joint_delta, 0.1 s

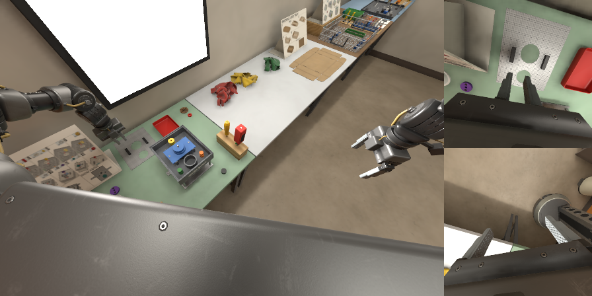R joints 115 64 -122 118 -77 5 -125, 418 -439 1128, 0 0 -100, -100 6 0, 110. L joints 86 63 -121 77 -54 3 -22, 469 592 957, 3 4 -100, 79 -61 0, 24. Torso joints 914. Base. Camera 116 10 1595, 51 7 -86, 15 -99 0

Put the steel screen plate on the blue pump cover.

R499499500498501500499500 L457456512522534431561500
